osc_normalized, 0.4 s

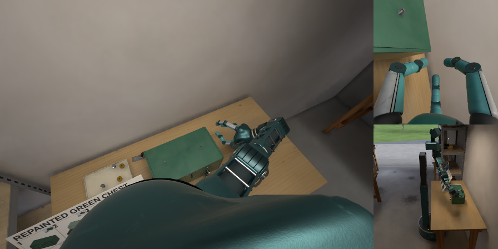R 403 -354 192, 83 40 -39, 56 -58 59, 40, tips 0 -28 153, 25 14 152, -24 14 153. Base. Head -26 57. Camera 93 -32 876, 49 -23 -84, -43 -90 0

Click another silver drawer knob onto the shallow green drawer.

[0.536, 0.413, -0.014, 0.085, 0.363, 0.076, 0.46, 0.000, 0.000, 0.000, 0.000, 0.000, 0.000, 0.000, 0.000, 0.000, 0.000, 0.000, 0.000, 0.000, 0.000]
